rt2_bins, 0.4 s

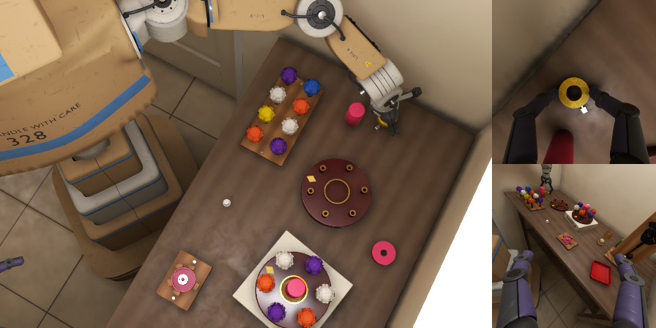R 361 -208 285, 29 83 -48, 95 -20 23, 126, tips 0 -74 146, 0 74 147. L 313 714 17, 5 28 -96, 99 -17 0, 44, tips 0 31 146, 0 -30 146. Base. Camera 608 156 1422, -24 12 -96, 46 89 0

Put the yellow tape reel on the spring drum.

0 128 128 128 128 128 128 0 128 128 128 128 128 128 129 126 155 128 128 127 198 128 125 127 128 132 127 128 128 128
